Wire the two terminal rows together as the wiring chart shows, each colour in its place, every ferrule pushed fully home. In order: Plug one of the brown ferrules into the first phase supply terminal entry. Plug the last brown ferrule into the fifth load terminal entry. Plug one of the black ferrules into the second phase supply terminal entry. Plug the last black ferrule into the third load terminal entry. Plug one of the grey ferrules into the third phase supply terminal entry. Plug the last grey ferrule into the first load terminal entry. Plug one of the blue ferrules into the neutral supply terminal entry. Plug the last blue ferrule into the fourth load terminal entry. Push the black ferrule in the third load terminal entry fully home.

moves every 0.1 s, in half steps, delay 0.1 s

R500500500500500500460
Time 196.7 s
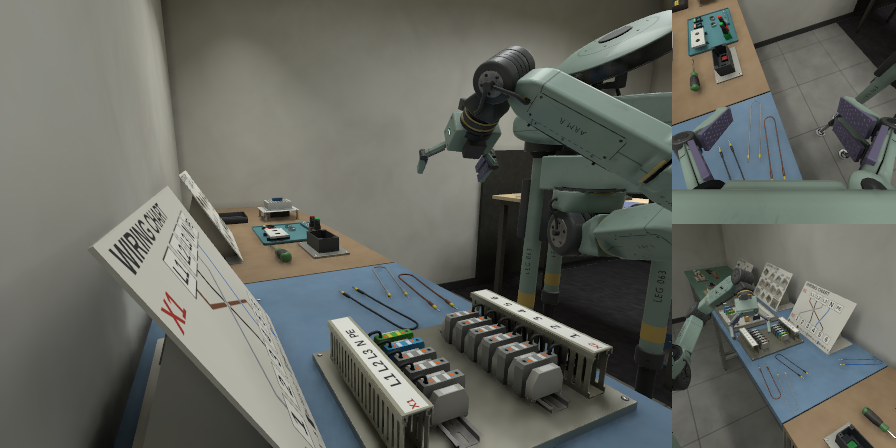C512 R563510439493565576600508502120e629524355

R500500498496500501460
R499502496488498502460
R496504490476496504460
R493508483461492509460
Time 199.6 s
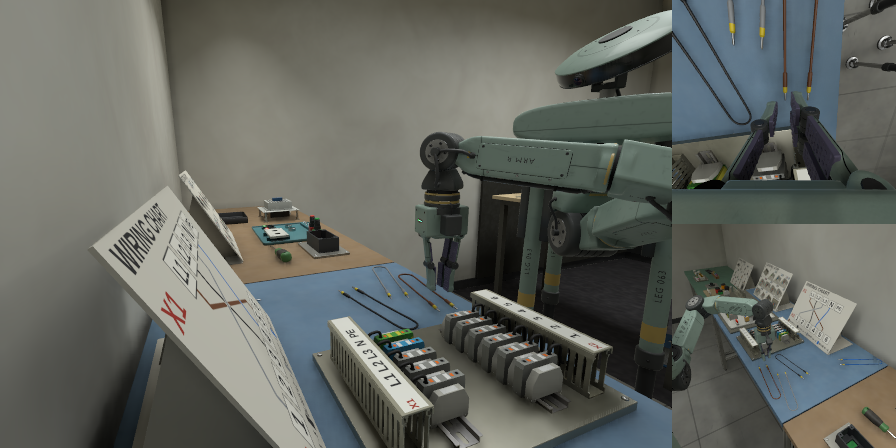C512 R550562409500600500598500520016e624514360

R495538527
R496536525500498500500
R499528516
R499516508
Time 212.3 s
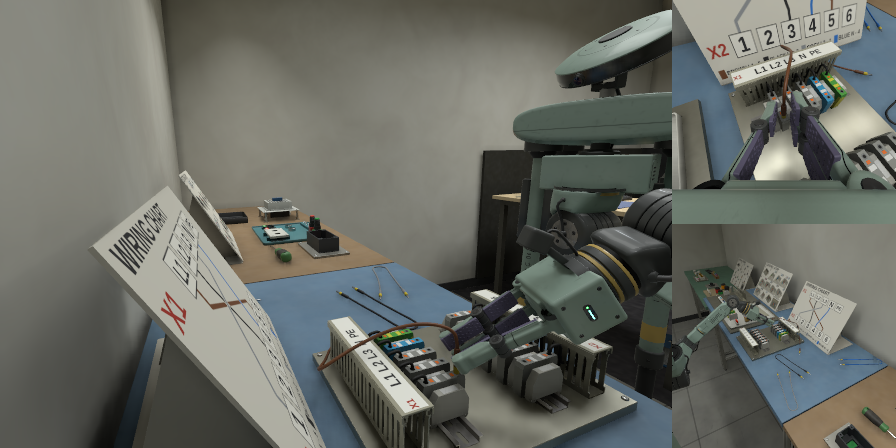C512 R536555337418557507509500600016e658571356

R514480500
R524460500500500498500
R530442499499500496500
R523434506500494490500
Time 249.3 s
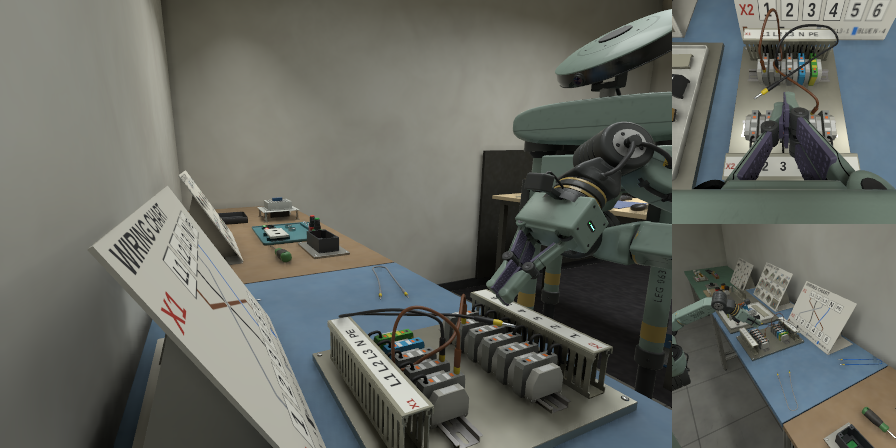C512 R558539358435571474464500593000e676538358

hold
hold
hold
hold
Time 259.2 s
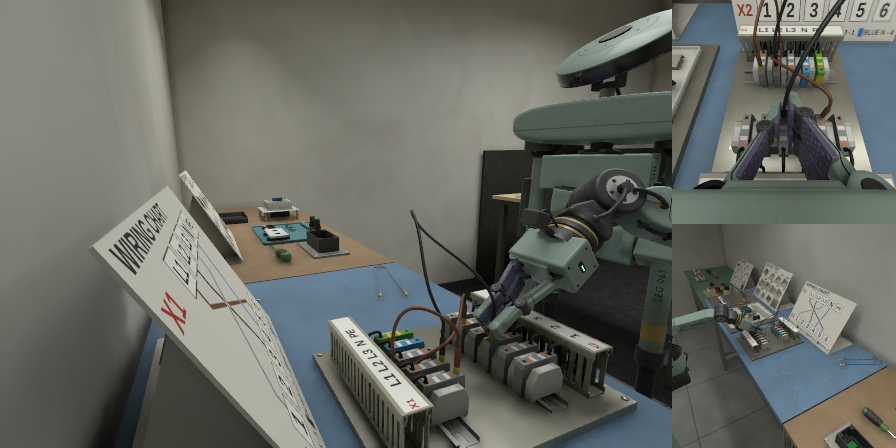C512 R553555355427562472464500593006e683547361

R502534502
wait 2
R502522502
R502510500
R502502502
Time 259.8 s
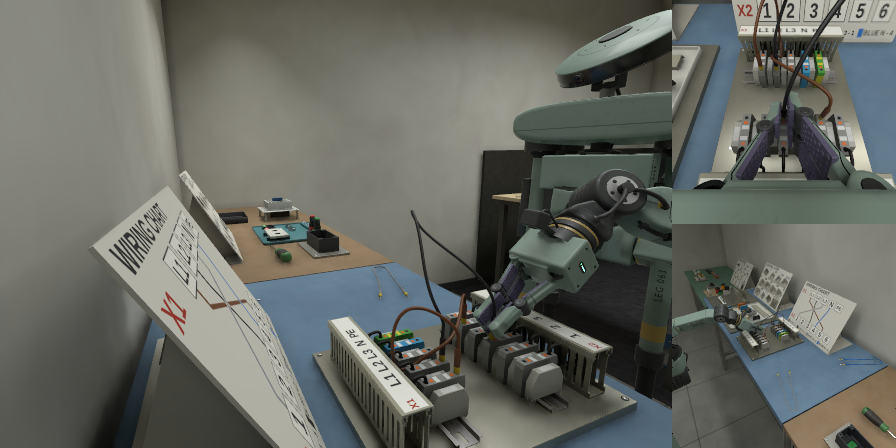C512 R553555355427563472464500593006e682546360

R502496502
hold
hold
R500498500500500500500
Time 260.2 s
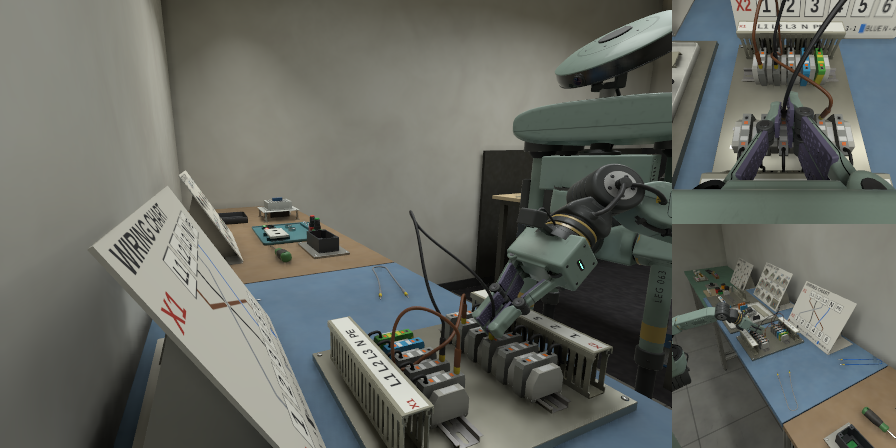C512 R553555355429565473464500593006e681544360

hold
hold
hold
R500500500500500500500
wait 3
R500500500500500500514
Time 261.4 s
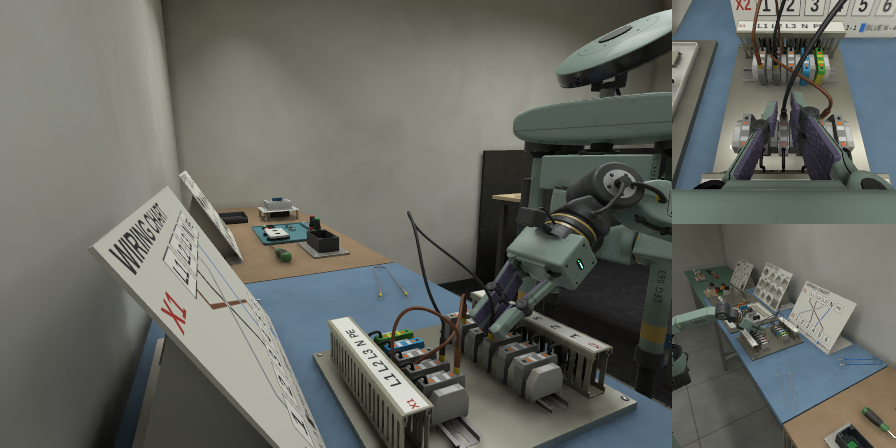C512 R553555355429565473464500593016e681544360

hold
R507492503
R515480508
R524462510500500498500
R525448516499502496500
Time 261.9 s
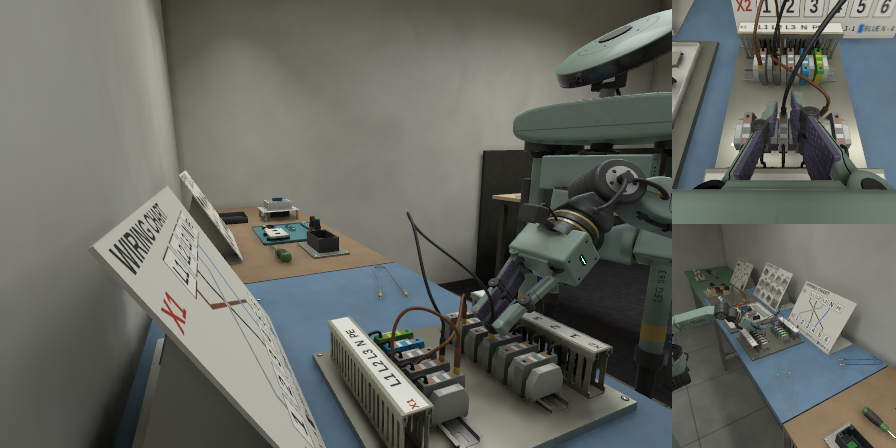C512 R555552356429565473464500593016e683541361

R518448531492510487500
R502458548484518480500
R481476566475528474500
R467492579469536471500
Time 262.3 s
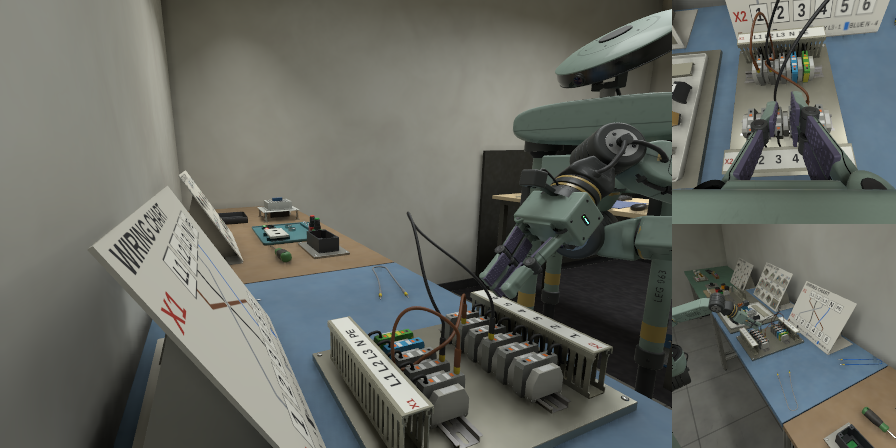C512 R557542364434571474474511596016e678528361

R458502586464540470500
R456506585463544472500
R455510581463546474500
R454512577465546475500e402464496
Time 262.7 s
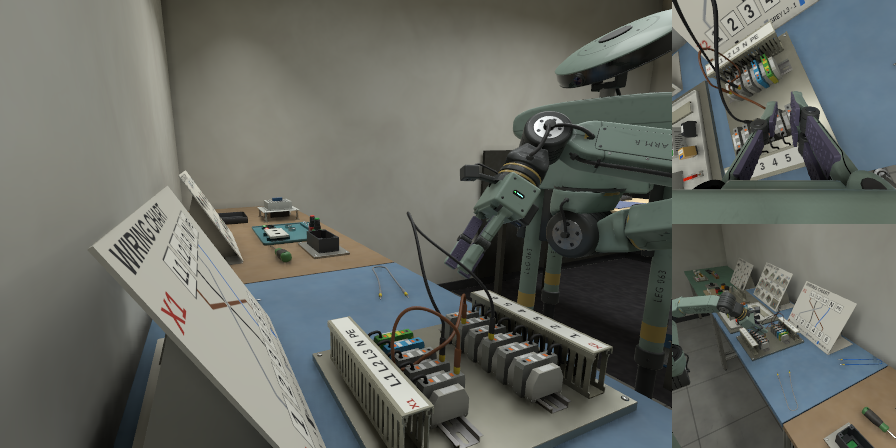C512 R548542383442577473510540591016e660512360

R454512573468546477500e393494490
R453516569470546479500e387516489
R456518564476546476500e400508497
R460520562481548471500e407490512
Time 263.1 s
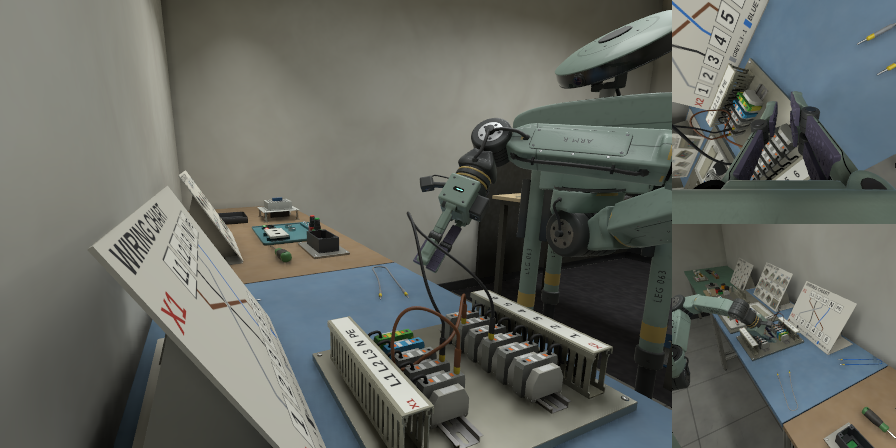C512 R538545398447580473547554570016e636512358

R465522557486546464500e421472522
R468526552491546461500e422474528
R470528550497546460500
R473528543501546459500
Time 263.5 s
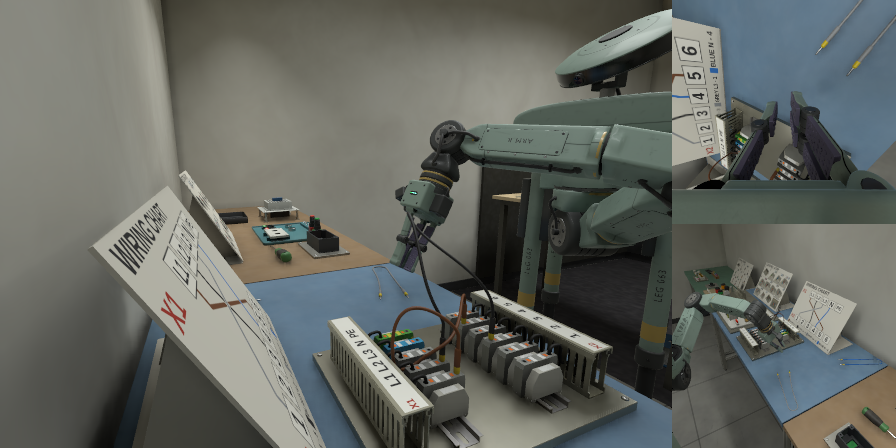C512 R530551410463591481581542542016e618508363

R476532541503550461500
R478536538506550462500
R483536531506546466500
R486534525509544470500
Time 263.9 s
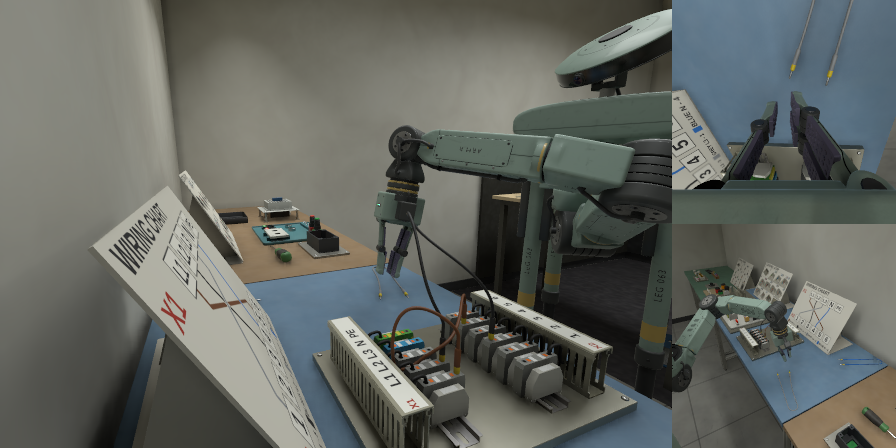C512 R525558419487599494599514509016e602513368

R491524516509532480500
R495516509504520489500
R499506504501510496500
hold
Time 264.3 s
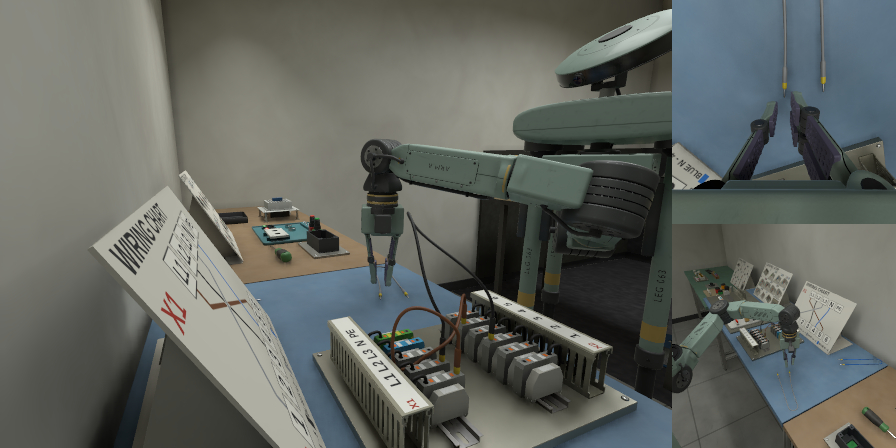C512 R523562422500600500599500488016e596517370

R500500500
hold
R500502500
R501506506
R503512516
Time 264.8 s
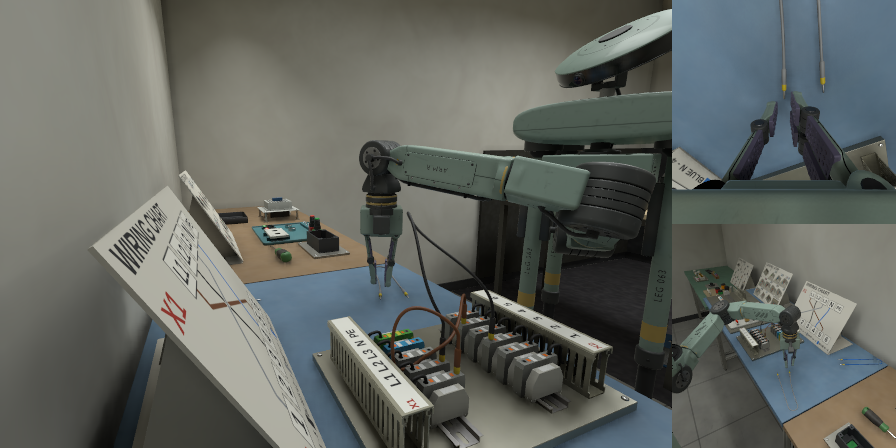C512 R523563422500600500599500488016e596518370

R502522526
R503532532500498498500
R503536532
R502532526
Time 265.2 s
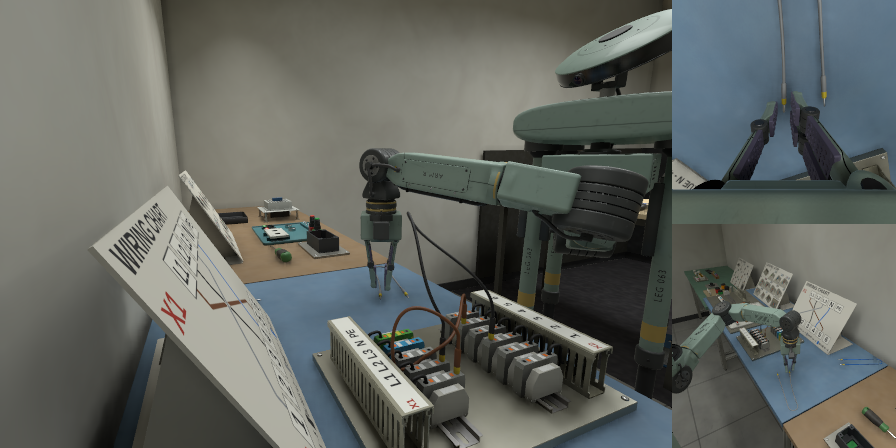C512 R524568428501600500599499489016e593519372

R501522516
R501512508
hold
hold
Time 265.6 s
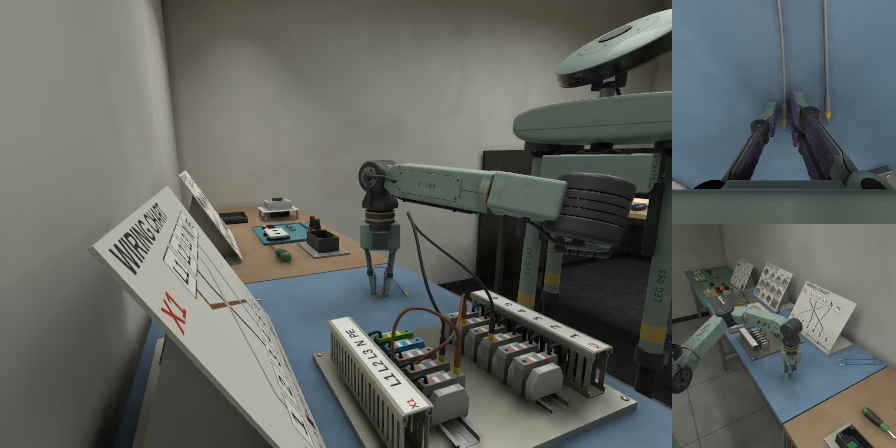C512 R524572431500600500599500489016e592521372

R500504500502500500484
hold
R500504500500500500500
R500502500
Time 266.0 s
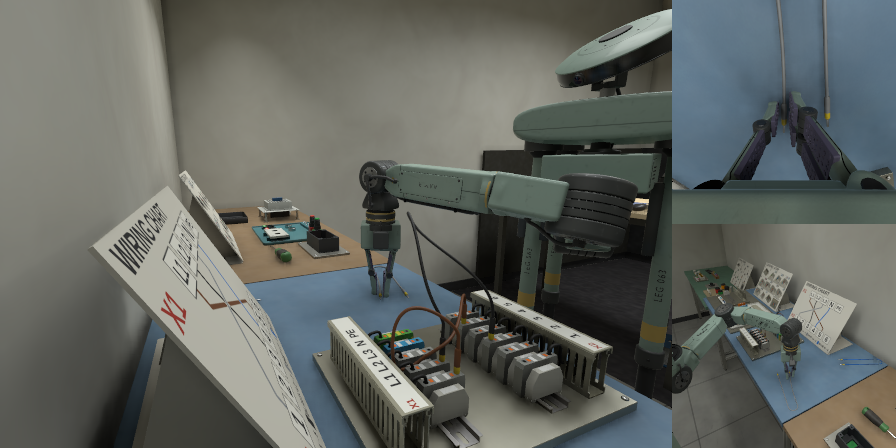C512 R524572431500600500599500489007e592521372

hold
hold
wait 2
R500492500
R500478500
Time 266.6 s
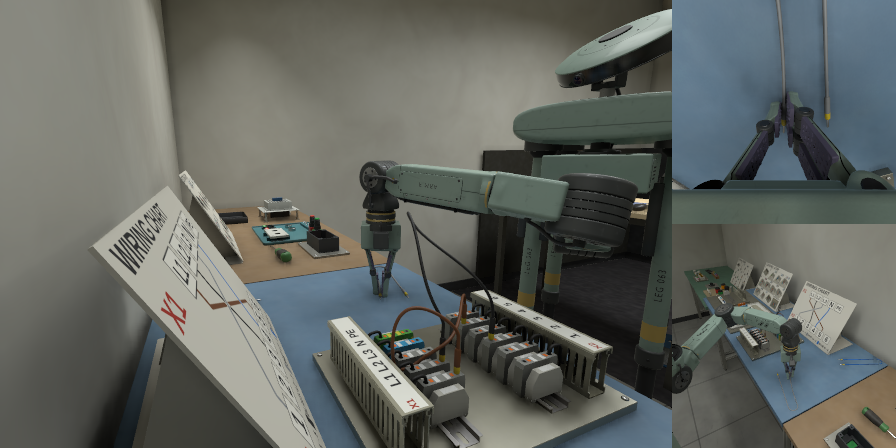C512 R524572431500600500599500489006e592521372

R500454498501494506500
R500434498502488510500
R499414496503480518500
R497400496506472523500
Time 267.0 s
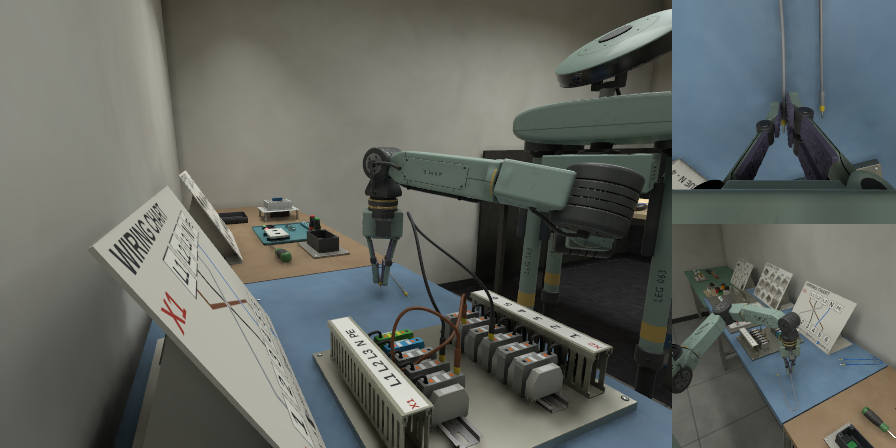C512 R524561431495600501600505495006e596514371

R497394494509466529500
R497392494511462531500e541476489
R499394494514462532500e530496487
R498394490516460532500e534490488
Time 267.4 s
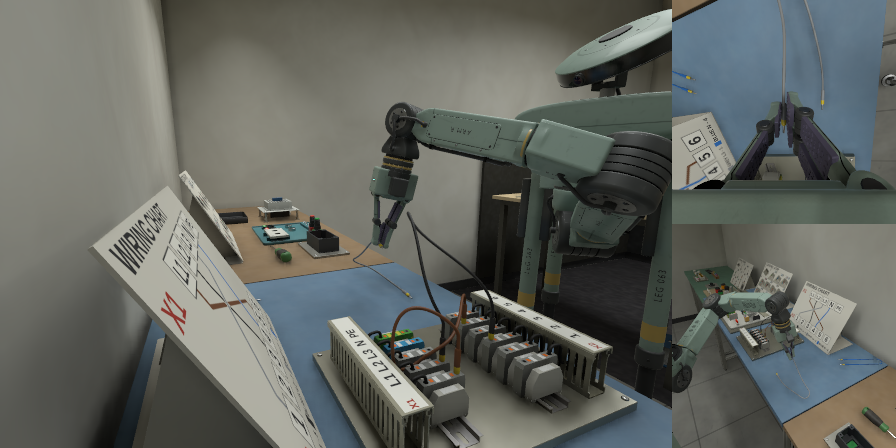C512 R524538430472596504594526522006e605508369

R497398484519460529500e529492489
R498398478521460529500e522502488
R501408469525460526500e526500487
R502412465526460524500e536492488
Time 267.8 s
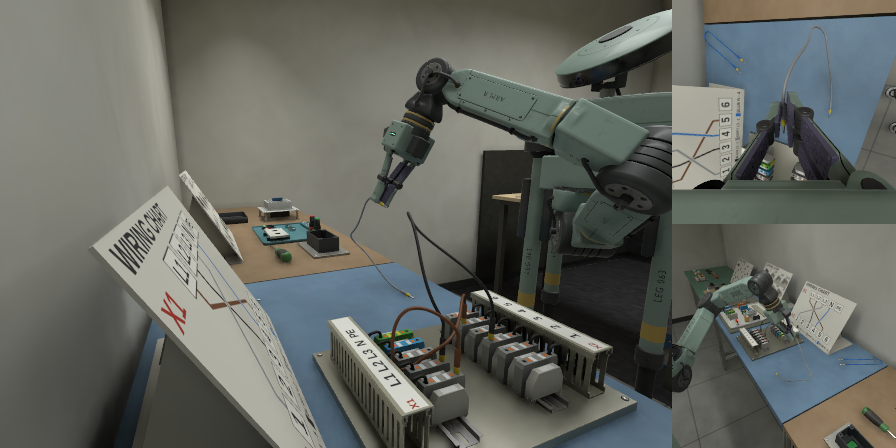C512 R524515426450587505575540553006e611507367

R501416461528462524500
R501424457530464521500
R501448449527468518500
R504478442523472514500
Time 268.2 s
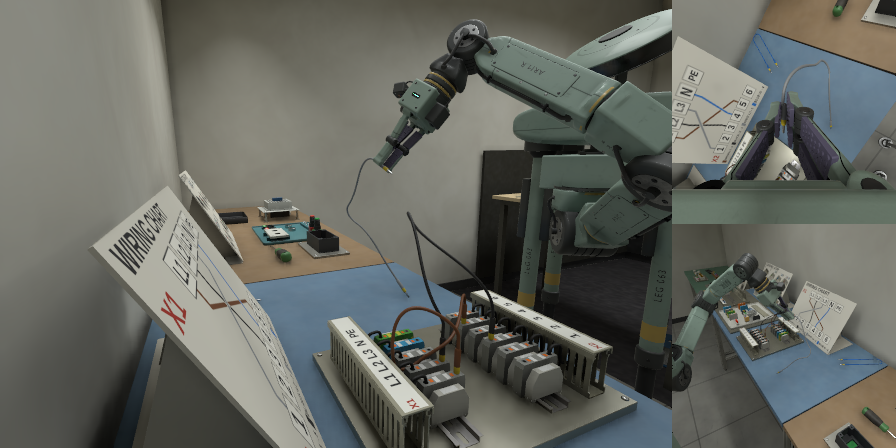C512 R524498417435576507550535579006e619506364

R503512435520478511500
R504538426518482509500
R505556420515484508500
R506564418515486506500e554566471
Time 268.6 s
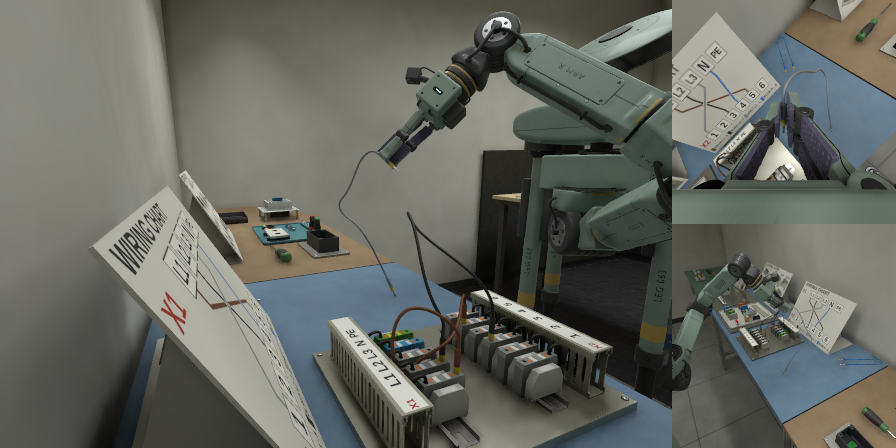C512 R525502402428569506533526591006e629518357

R505564422515488504500
R507568420515488504500
R505566420513488504500
R505570420513488504500
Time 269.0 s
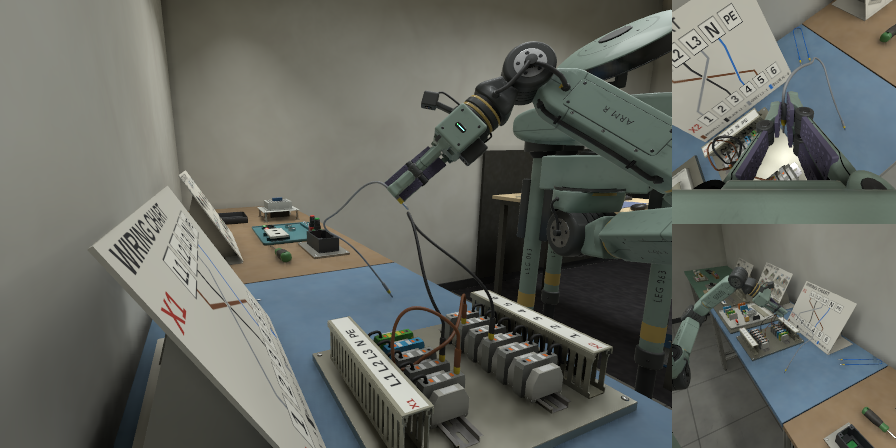C512 R527517384425566507524517596006e640534352

R505568424513488504500
R505570424513488506500
R506570426513490506500
R504570428511490506500
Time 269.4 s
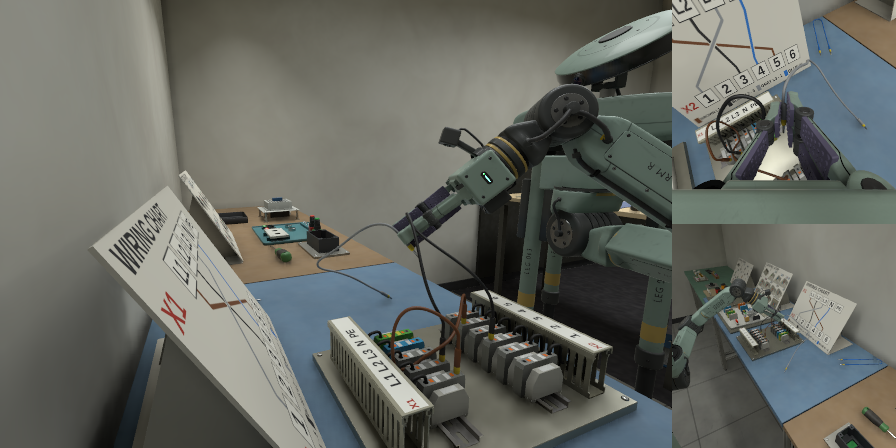C512 R528532368422562507515507599006e648550352

R501566435509492505500
R498560441507494505500
R496548454505496505500
R494536466
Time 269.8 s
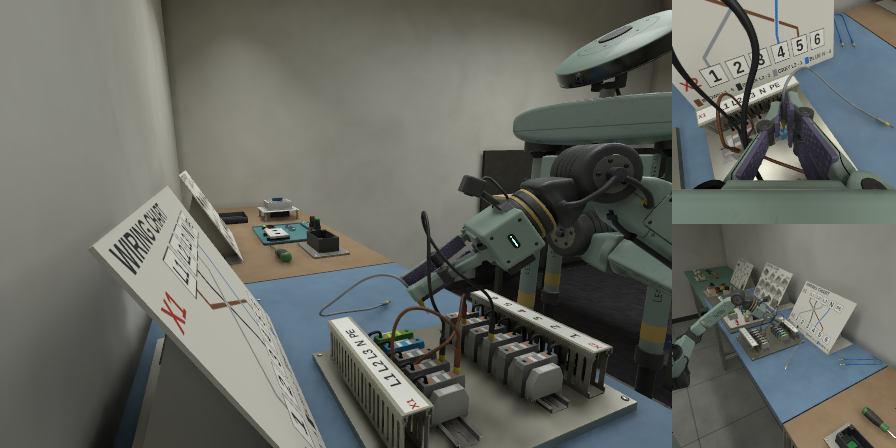C512 R528546354419558507510501599006e652562353

R494522479502498502500
R496514489
hold
hold
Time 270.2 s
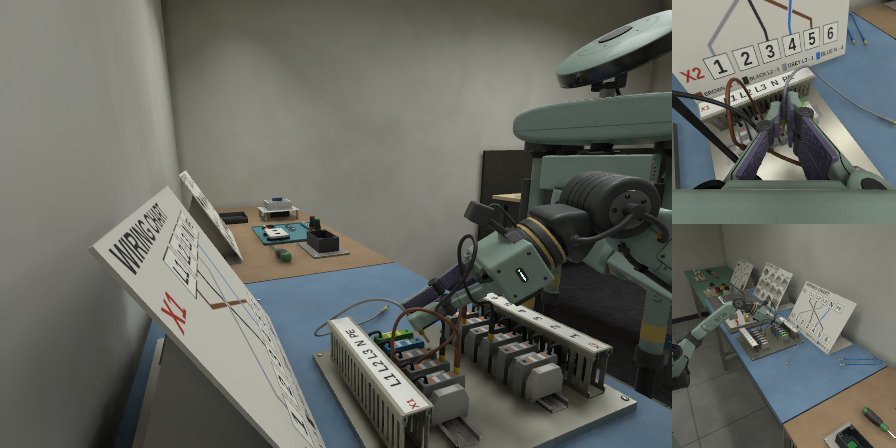C512 R527550350418557507509500600006e652565354

hold
R500500500
hold
hold
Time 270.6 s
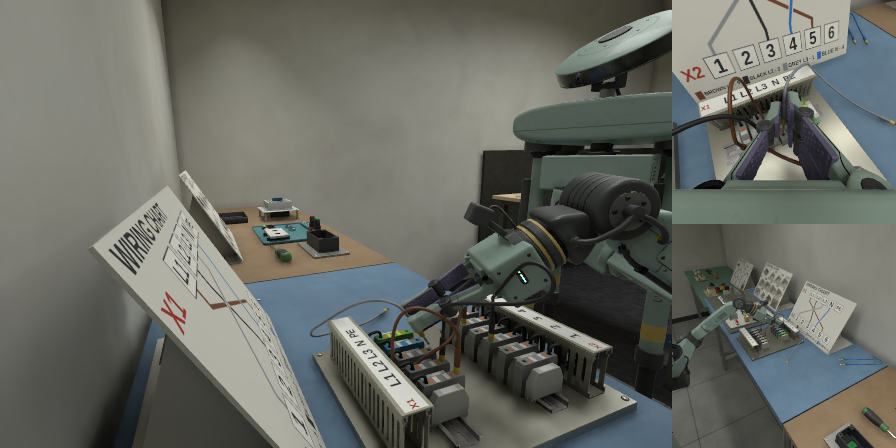C512 R527550350418557507509500600006e652565354

R500506500
R500512500
R500516500
R500514500
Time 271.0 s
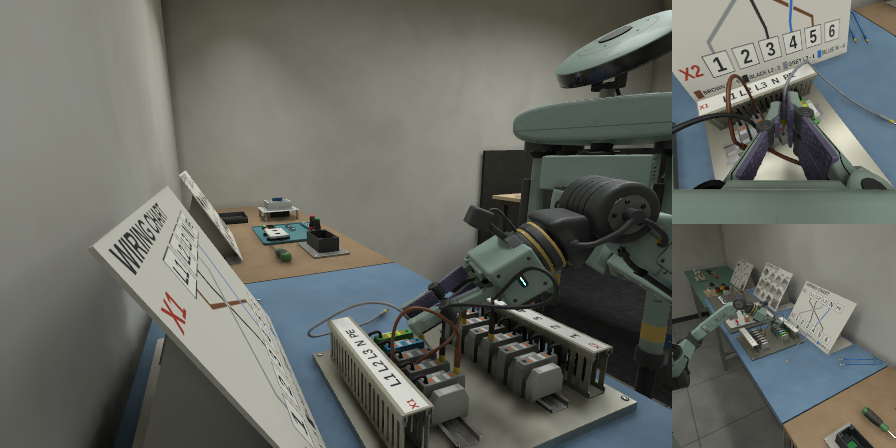C512 R527552350418557507509500600006e652566354

R500510500
hold
R502508500
R506508499
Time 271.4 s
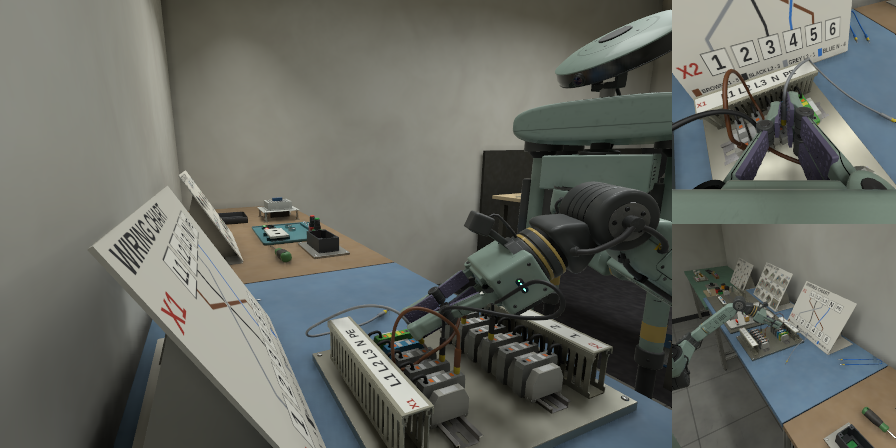C512 R527553350418557507509500600006e652567355

R510506498
R514504498
R518504497
R518504497
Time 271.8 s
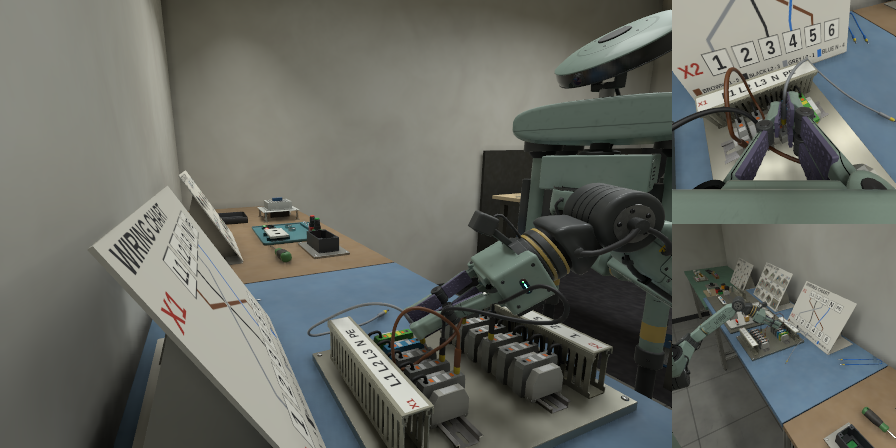C512 R528552350417556507509500600007e654568355

R516506497
R514506498
hold
hold
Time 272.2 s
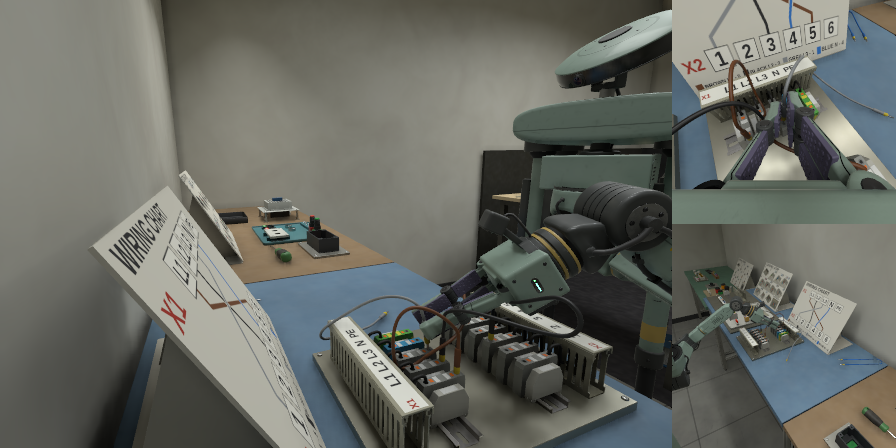C512 R531552350418556507509500600006e656568355

hold
hold
hold
hold
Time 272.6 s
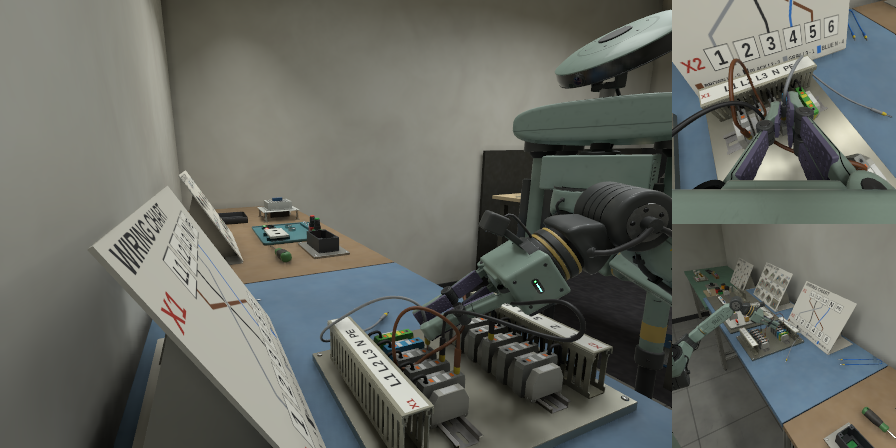C512 R531552350418556507509500600006e656568355

hold
R504504499
R506506499
R506508499
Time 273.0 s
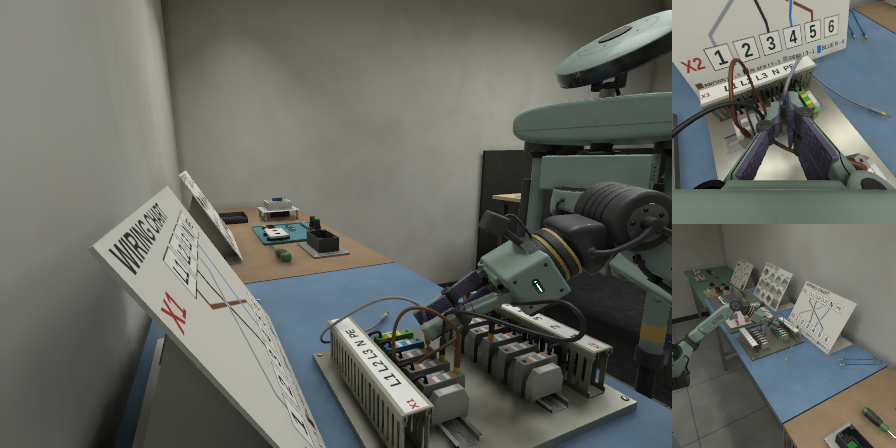C512 R531553349418556507509500600006e656568355

R504510499
R502516500
R502522500
R502524500
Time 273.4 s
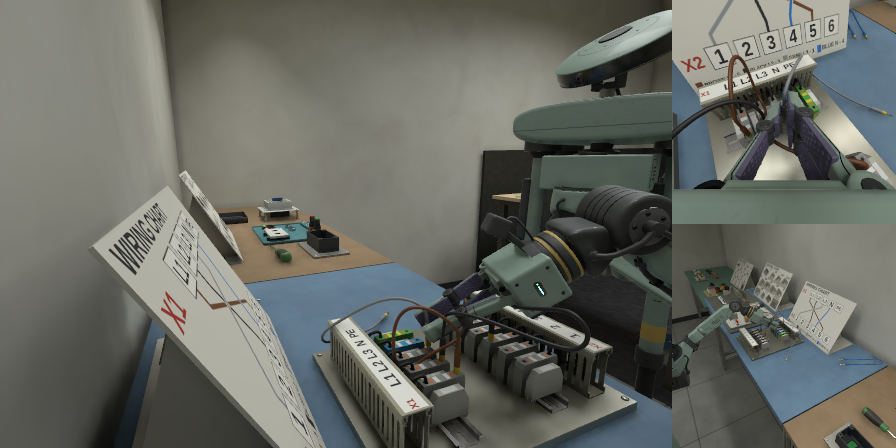C512 R531553349417555507509500600006e657570356

R502528500
R500526500
R500526500
R500528500
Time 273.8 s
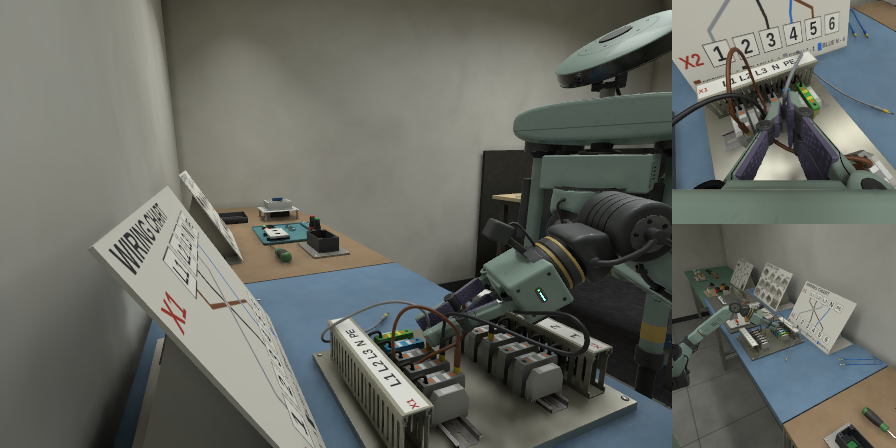C512 R532555349417555507509500600006e657571356

R498530500
hold
hold
hold
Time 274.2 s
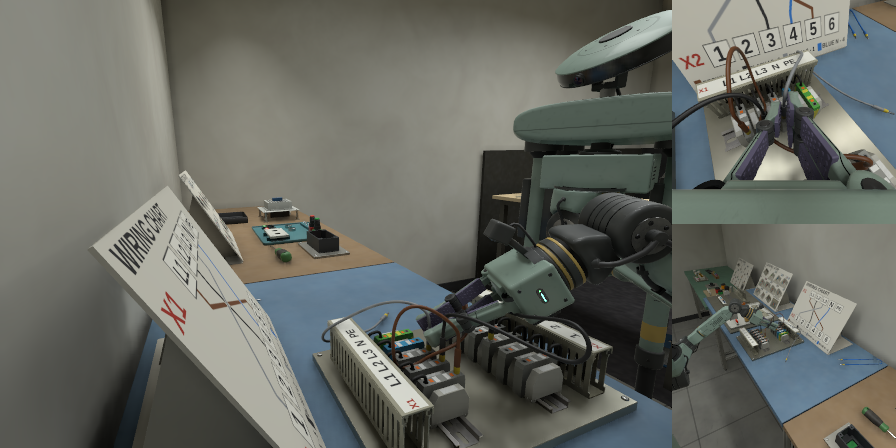C512 R532555349417555507509500600006e657571356

R498520500
R498508500
R498502500e491494497
R500496500
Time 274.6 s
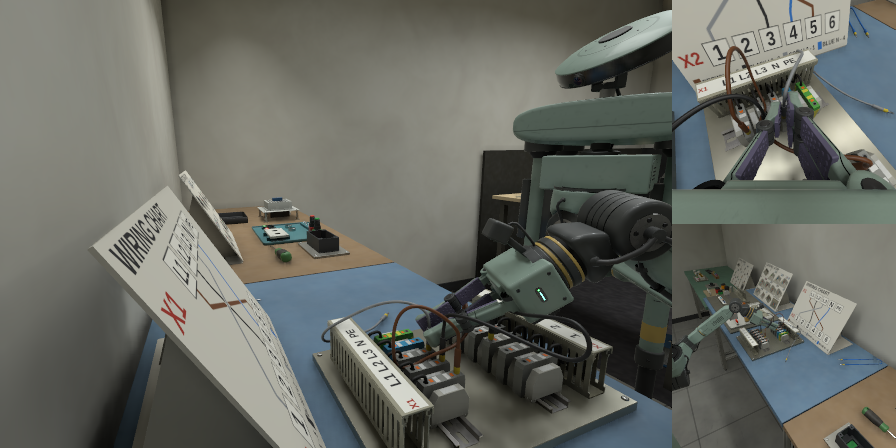C512 R532555349418557507509500600006e656570356

R500496500
hold
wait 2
R500500500
hold
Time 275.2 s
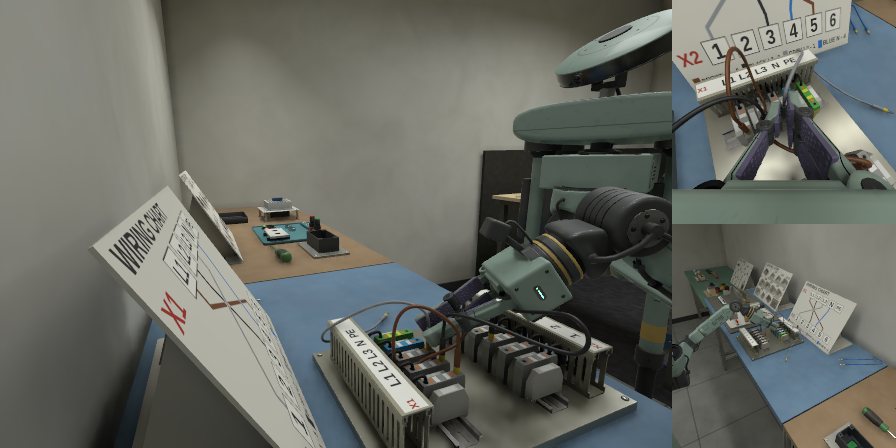C512 R532555349418557507509500600006e656570356

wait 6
R500500500500500500514
R500500500500500500510
hold
hold
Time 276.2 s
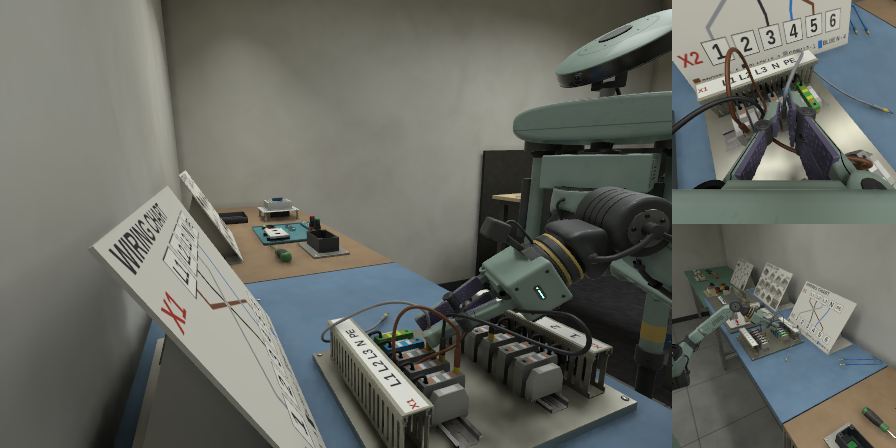C512 R532554350418557507509500600015e656570356

hold
hold
R506492499
R514480498
R524460498500500498500
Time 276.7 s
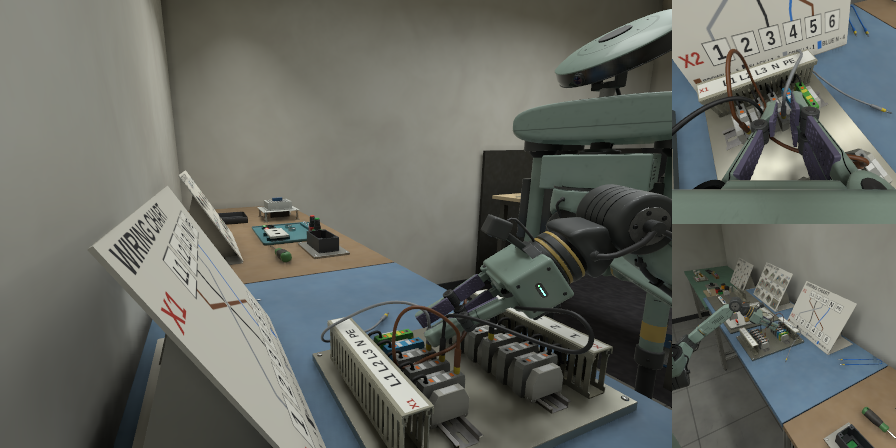C512 R533553349418557507509500600016e657569356

R532440497499500496500
R530418497498500488500
R524408498498500478500
R514410508497496472500
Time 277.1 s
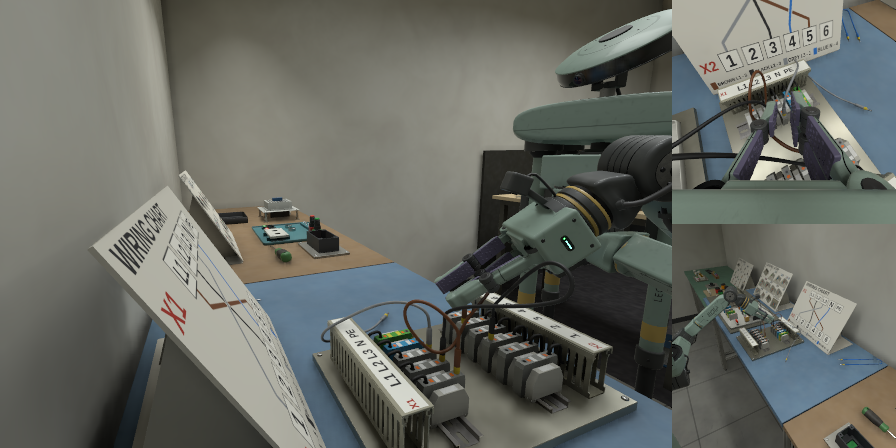C512 R539536349424565507509500600016e656553353

R504424522495488470500
R493454542493474473500
R484484562492460479500
R477514577490452488500
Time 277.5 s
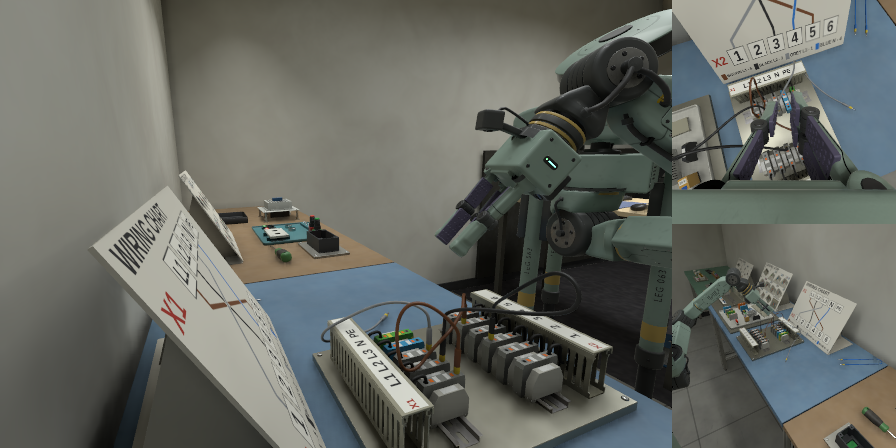C512 R538526357438578491491504599016e650529353

R474530584491450493500e466434514
R476540585500452500500e455452512
R476546583513454504500
R477552581522458500500
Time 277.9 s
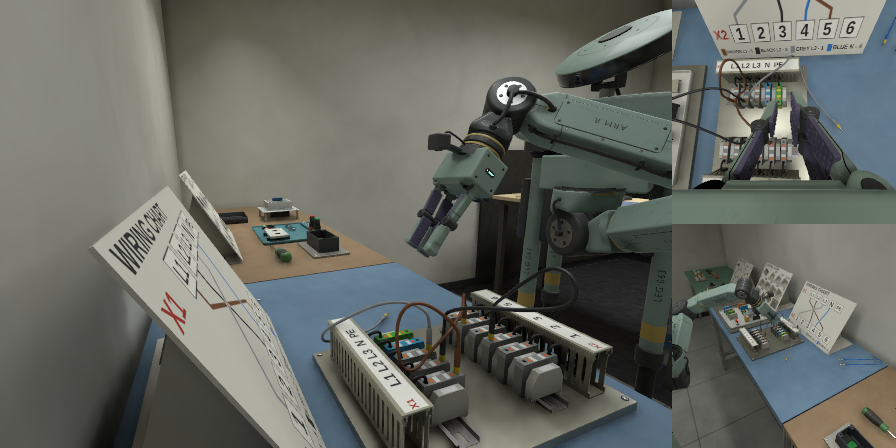C512 R533534376447579470456504590016e641517356

R479554577529462493500
R482554570535464482500
R483556568540464473500
R485560565539462469500
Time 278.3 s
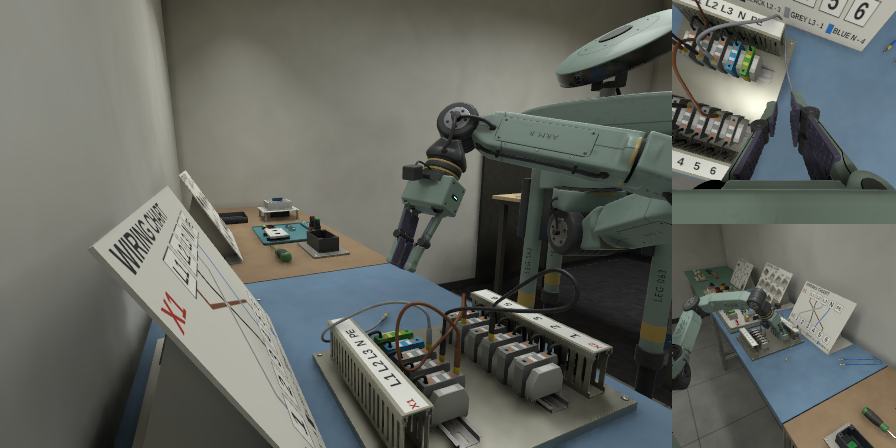C512 R528546391465591478432491573016e624514359

R486560559535462466500
R489556553531464466500
R490552546525468469500
R493540532518476477500
